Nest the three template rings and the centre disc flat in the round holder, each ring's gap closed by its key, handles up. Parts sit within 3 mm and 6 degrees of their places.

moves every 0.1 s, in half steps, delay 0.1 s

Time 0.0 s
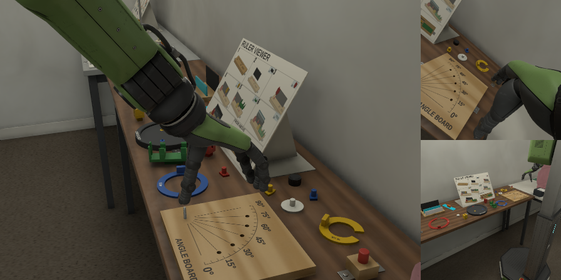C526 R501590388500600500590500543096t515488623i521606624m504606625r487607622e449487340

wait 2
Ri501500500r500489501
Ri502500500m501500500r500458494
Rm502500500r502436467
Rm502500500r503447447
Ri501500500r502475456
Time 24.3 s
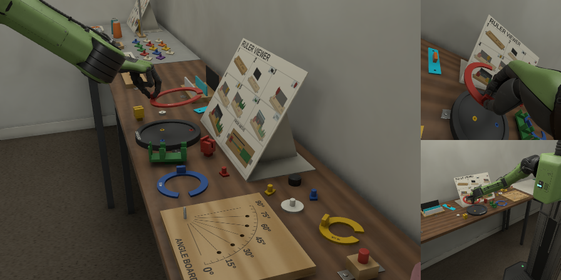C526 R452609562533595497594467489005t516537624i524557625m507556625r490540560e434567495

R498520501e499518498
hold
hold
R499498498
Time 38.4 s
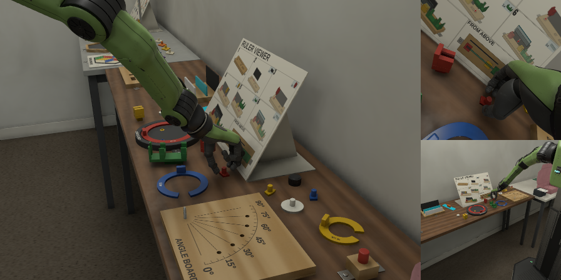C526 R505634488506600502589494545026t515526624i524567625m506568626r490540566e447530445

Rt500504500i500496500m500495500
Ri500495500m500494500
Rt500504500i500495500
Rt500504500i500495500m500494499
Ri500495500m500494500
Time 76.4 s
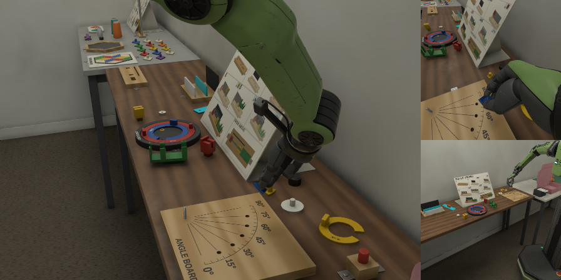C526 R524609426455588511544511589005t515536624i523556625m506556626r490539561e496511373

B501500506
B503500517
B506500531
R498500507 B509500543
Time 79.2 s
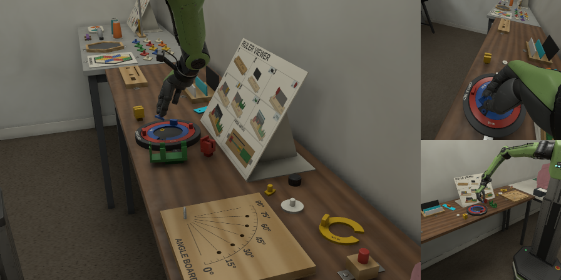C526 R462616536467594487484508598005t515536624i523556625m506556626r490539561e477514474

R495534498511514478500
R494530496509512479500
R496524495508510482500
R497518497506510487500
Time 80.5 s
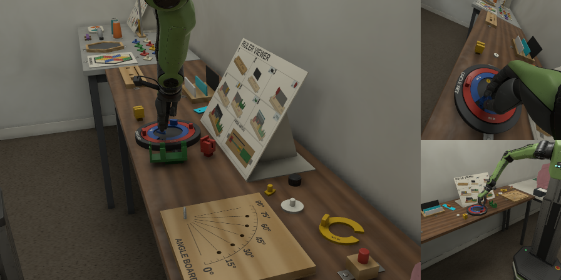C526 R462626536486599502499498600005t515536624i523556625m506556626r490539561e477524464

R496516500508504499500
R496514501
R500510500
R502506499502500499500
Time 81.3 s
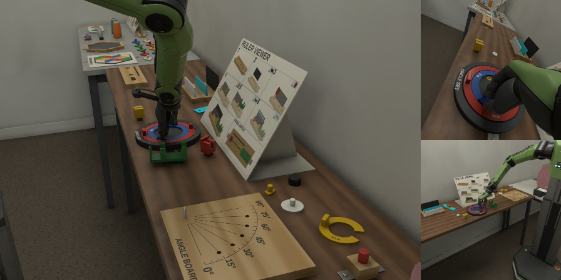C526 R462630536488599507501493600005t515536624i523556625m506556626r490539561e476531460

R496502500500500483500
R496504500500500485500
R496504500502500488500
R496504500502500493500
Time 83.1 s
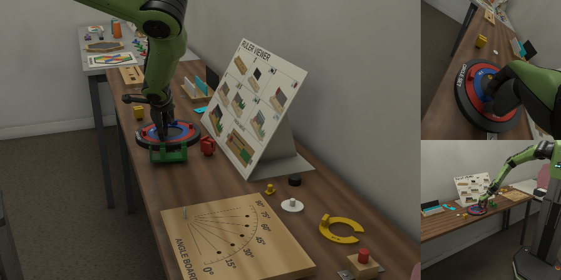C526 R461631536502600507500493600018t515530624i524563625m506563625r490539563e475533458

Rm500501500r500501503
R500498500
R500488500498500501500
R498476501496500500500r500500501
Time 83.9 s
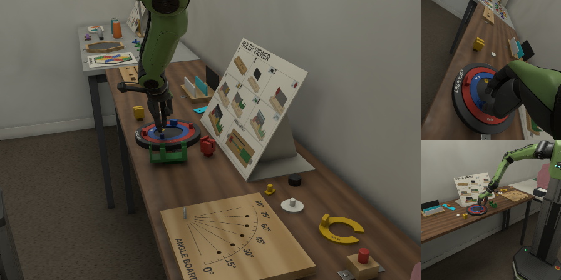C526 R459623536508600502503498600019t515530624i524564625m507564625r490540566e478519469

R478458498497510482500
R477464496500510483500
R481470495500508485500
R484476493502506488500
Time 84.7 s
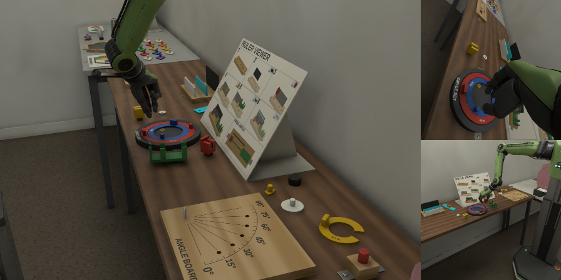C526 R454613535523597501512496599019t515530624i524564625m507564625r490540566e473505486

R500500500
B500500495
B500500485
B500500473
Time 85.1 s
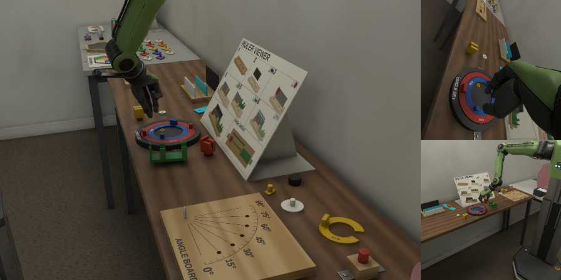C526 R456613534523597500514497599019t515530624i524564625m507564625r490540566e474505484

B500500462
R503500497 B500500452
B500500444
B500500437
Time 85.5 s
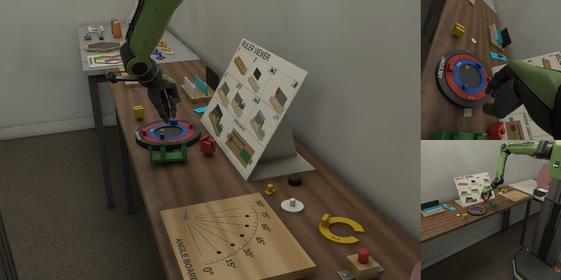C526 R473613520523597497527497596019t515530624i524564625m507564625r490540566e483505468

R500500500 B500500431
B500500426
B500500423
B500500421
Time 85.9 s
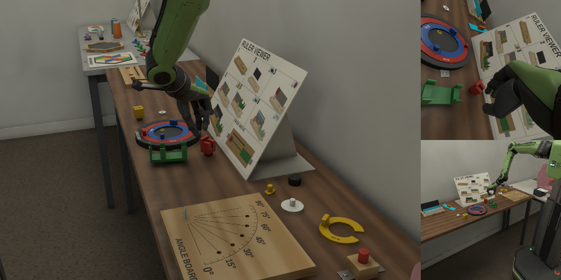C526 R495614495522597492547497588019t515530624i524564625m507564625r490540566e493506441

B500500421
B500500422
B500500426
B500500430
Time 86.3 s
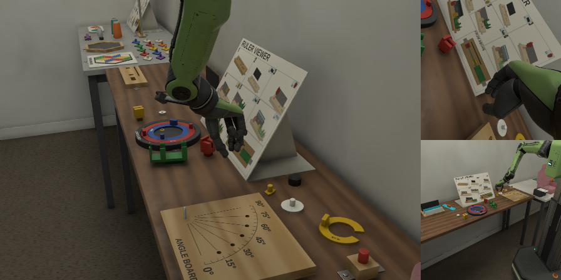C526 R511614463519597487567497574019t515530624i524564625m507564625r490540566e497506411

B500500436
B500500443
B500500452
B500500461
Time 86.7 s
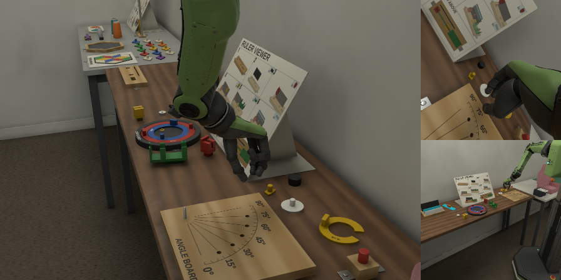C526 R518614437517597484579496562019t515530624i524564625m507564625r490540566e496506388

B500500472
R499498503 B500500482
R500498504
hold
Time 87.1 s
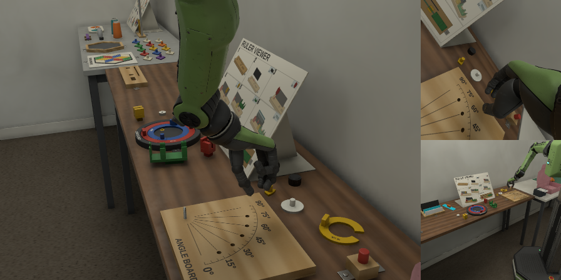C526 R520613428516597483582496557019t515530624i524564625m507564625r490540566e494505382

hold
hold
hold
R507498495504506499500t500498500i500502500m500501500
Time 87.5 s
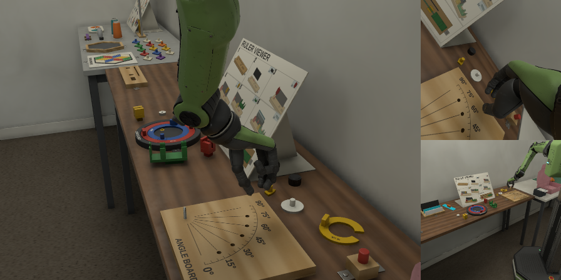C526 R520613429516597483582497557019t515530624i524564625m507564625r490540566e495505382

R515498490507514495500
R523500487510520492500i500501500
R529502486512524491500
R532504487513526490500
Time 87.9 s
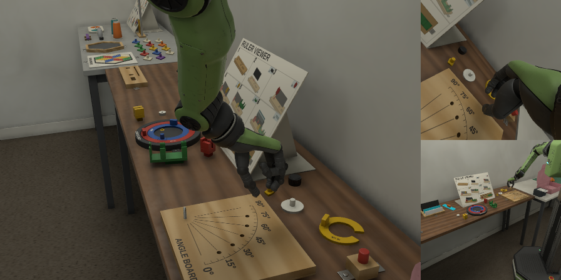C526 R524613426518597487589489544022t515528624i524565625m507565625r490540566e489513372

R535506490512530491500
R535510497512532491500
R537510500512534491500
R540510503510534492500
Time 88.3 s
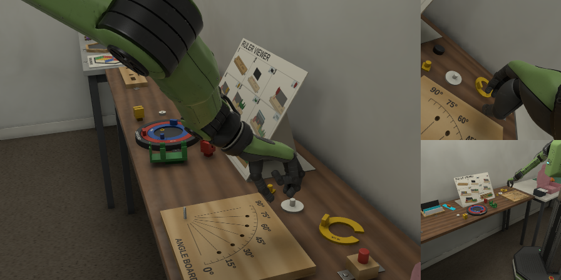C526 R532616425522597491596480521022t515528624i524565625m507565625r490540566e481530366

R541510505509534494500
R540510508507534495500
R540508510506534498500
R539506511506536498500
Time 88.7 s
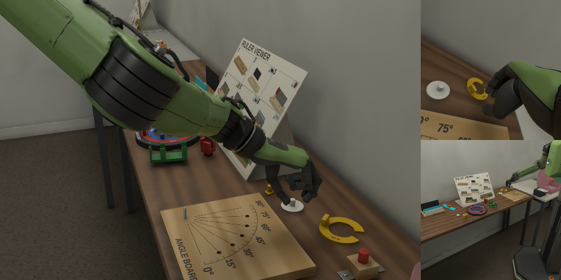C526 R540619426523597490597477494022t515528624i524565625m507565625r490540566e475546372

R539504511506536500500
R539504511505534502500
R539502511505534502500
R534500510505532502500
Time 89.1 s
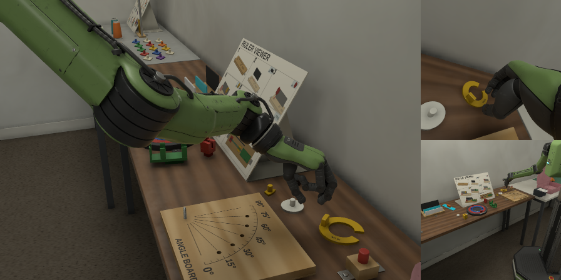C526 R549620429519598489592479468022t515528624i524565625m507565625r490540566e474555385

R530498510506530504500
R524496508504526505500
R521494505503524503500
R516494502503520503500
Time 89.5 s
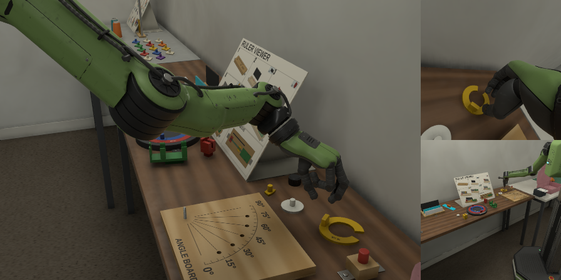C526 R554620431513599489584483449022t515528624i524565625m507565625r490540566e476557397

R512496502503514503500
R507498502501508502500
hold
hold
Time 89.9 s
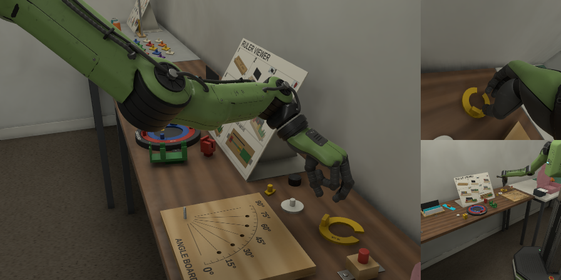C526 R556620431511599489581485443022t515528624i524565625m507565625r490540566e477556402

hold
R500498500
hold
R500498500
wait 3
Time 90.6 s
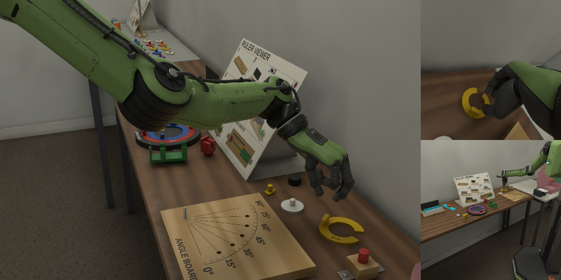C526 R556619431511599489581485443022t515528624i524565625m507565625r490540566e477556402

R498518501503498501500
R498538501505498502500
R499546498506498504500
R500542500506496504500
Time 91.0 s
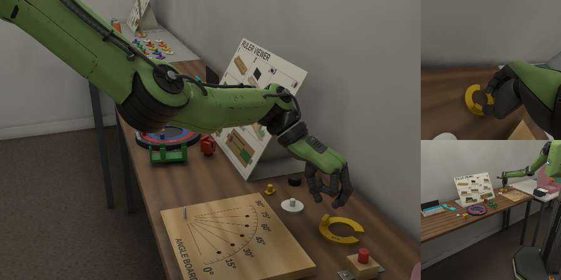C526 R556626431509599492582488443022t515528624i524565625m507565625r490540566e476558404

R500536500
R500528500505498502500
R500524500
R497520499503500503500
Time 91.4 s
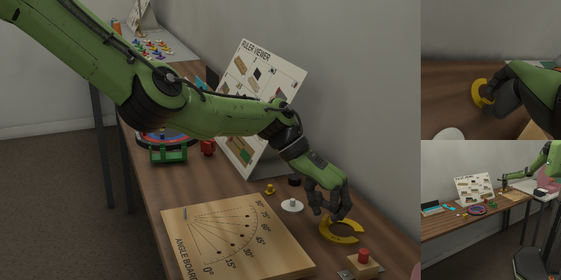C526 R556633431507600496583492445022t515528624i524565625m507565625r490540566e475559406

R500512500
R500504500
hold
hold
hold
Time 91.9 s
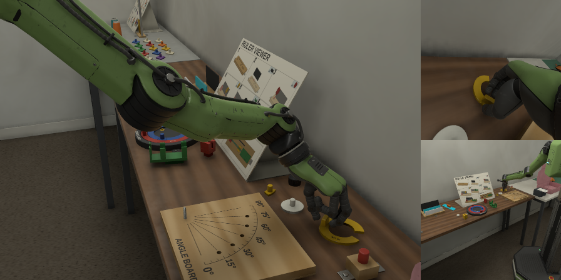C526 R556634431506600497583493444022t515528624i524565625m507565625r490540566e475559408

Rt500503500i500496500m500496500
Rt500504500m500495500
Ri500495500
Rt500503500i500495500m500495500
Rt500503500i500495500m500495500
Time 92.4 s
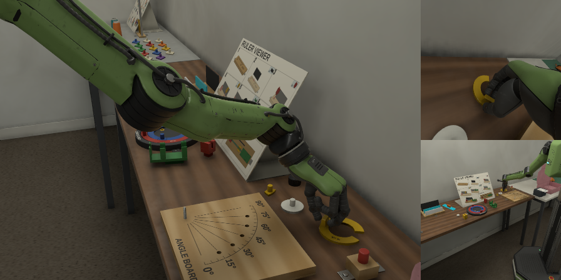C526 R556634431506600497583493444013t515532624i524560625m507560625r490540566e475559408

Ri500495500m500495500
Rt500503500i500495500m500495500
Rt500499500i500495500m500497500
Rt500502499i500498499m500499499
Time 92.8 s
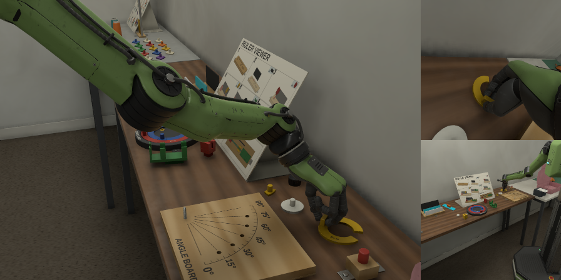C526 R556634431506600497583493444007t515533624i524555626m507555626r490540566e475559408

Rt501509497i499497498m499497498r500500498
Rt501517495i498495497m499494497r500500497
Rt502518494i498493497m499493496
R500494500t502516495r500500497
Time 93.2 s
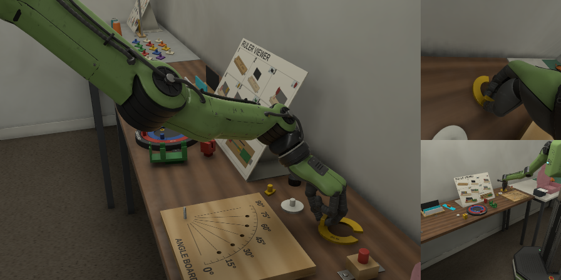C526 R556634431506600497583493444005t515535624i523555625m506555625r490540564e475559408

R500476500497500497500m500492496r500500497
R500454500493502494500
R499440503491502495500r500501497
R496436501491502495500
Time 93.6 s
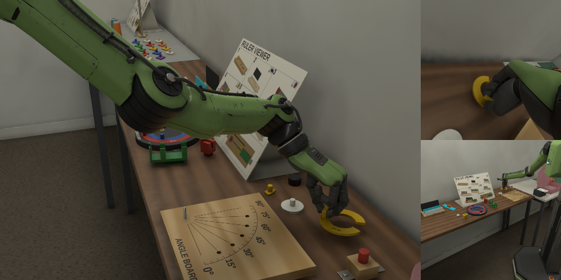C526 R556626431509599493582488444005t515535624i523555625m507555625r490540560e476558403

R498440501493502494500
R498452501494502496500t501515495r500501497
R500472500
hold
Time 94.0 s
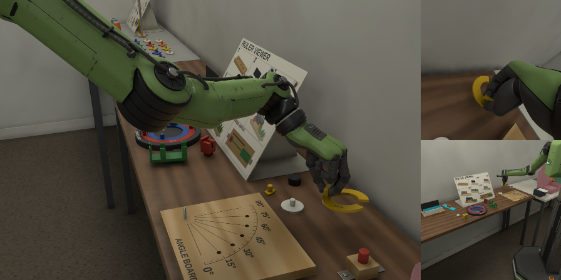C526 R556616431513598488581483444005t515535624i524555625m507555625r490542557e477555400

R500500500500500500500r500501499
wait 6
Rr500499503
hold
hold
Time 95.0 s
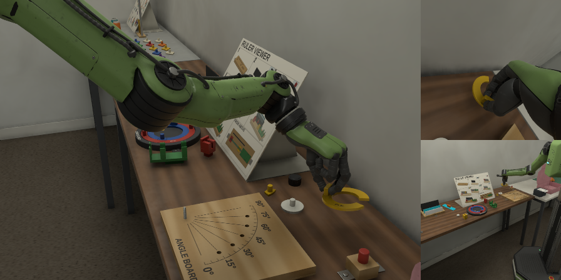C526 R556616431513598488581483444005t515535624i524555625m507555625r490542558e477555400

Rr500498501
Rr500498501
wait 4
R487480499499500496500
R471460498494498491500
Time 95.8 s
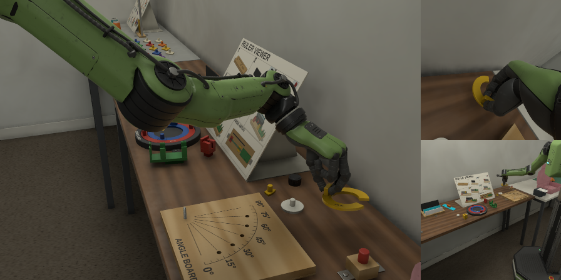C526 R555615431514598487581482444005t515535624i524555625m507555625r490540560e477555398

R457442495493498488500
R447432495490498487500
R439424494490496487500
R438424495490496485500
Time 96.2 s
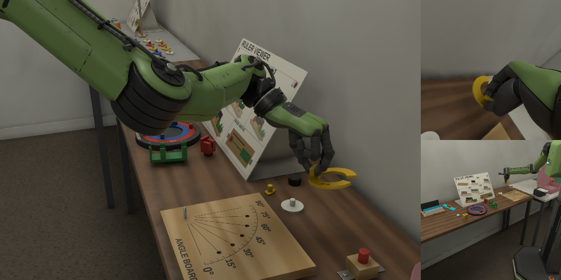C526 R544600430524595482580470447005t515535624i524555625m507555625r490540560e478551387

R441430493492498486500
R448438493493498488500
R457450494494498490500
R465460494495498493500
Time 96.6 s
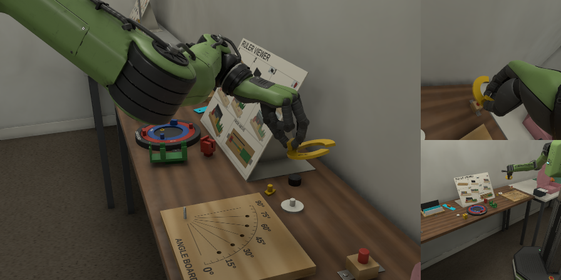C526 R533587428534592478577460451005t515535624i524555625m507555625r490540560e480543379

R481478497497500497500
R496492500
R500498500500500500500
hold
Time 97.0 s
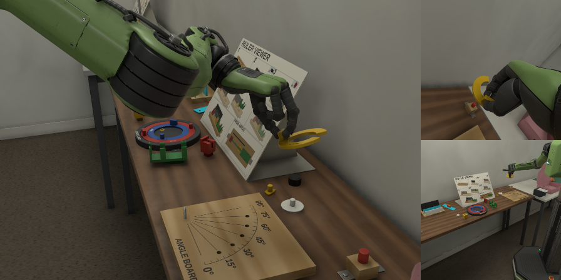C526 R531584428535591477577458452005t515535624i524555625m507555625r490540560e481542378

hold
hold
B500500504
B500500512
B500500521
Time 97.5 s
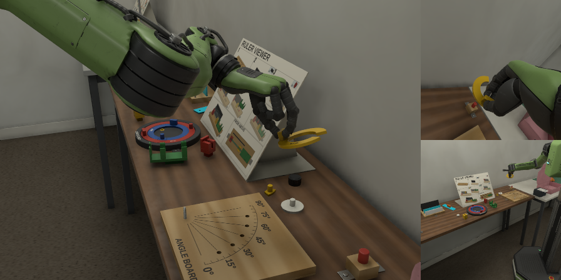C526 R531584430536591477577458453005t515535624i524555625m507555625r490540560e481542380

B500500530
R499498503 B500500538
B500500546
R499500503 B500500553
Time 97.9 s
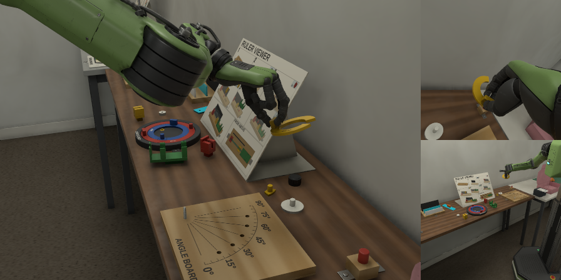C526 R527584448538591481582458462005t515535624i524555625m507555625r490540560e484542393

B500500559
B500500565
B500500570
R498498501 B500500574
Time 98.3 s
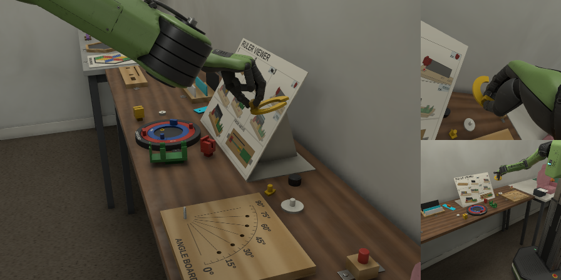C526 R517584478540591489588458478005t515535624i524555625m507555625r490540560e485542415

B500500577
B500500580
B500500581
B500500582
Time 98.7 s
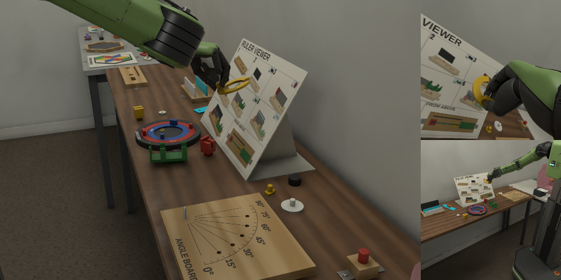C526 R497584511542591499591458500005t515535624i524555625m507555625r490540560e480542443

B500500583
B500500582
B500500579
B500500575
